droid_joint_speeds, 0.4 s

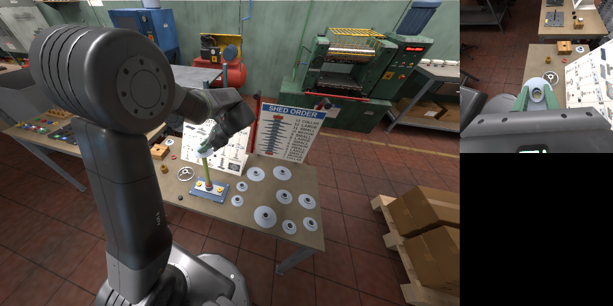R joints 87 30 79 43 87 66, 185 -434 331, 67 23 -71, 32 -95 0, 30. Torso joints 459. Base. Head -62 45. Camera -133 -74 763, 33 -63 -71, -89 -46 0

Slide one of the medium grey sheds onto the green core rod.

[-0.01, 0.03, 0.03, 0.00, -0.05, -0.04, 0.74, 0.000, 0.000, 0.000, 0.000, 0.00, 0.00]
